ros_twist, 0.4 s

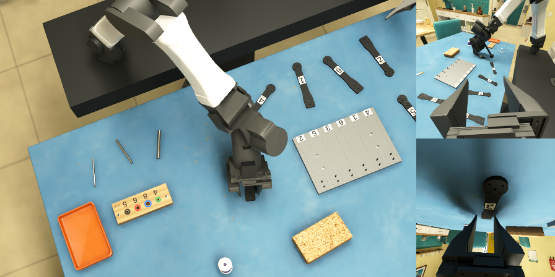R 487 -127 813, 66 -20 -72, 28 96 -1, 37. L 260 251 995, 34 -88 -33, -89 -41 19, 75. Camera 802 -250 2045, -35 6 -93, 36 93 -7

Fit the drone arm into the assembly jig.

right_twist: {linear: {x: 0.000, y: 0.005, z: 0.000}, angular: {x: 0.00, y: -0.01, z: 0.01}}
right_gripper: {position: 0.011}
left_twist: {linear: {x: 0.000, y: 0.000, z: 0.000}, angular: {x: 0.00, y: 0.00, z: 0.00}}
left_gripper: {position: 0.075}
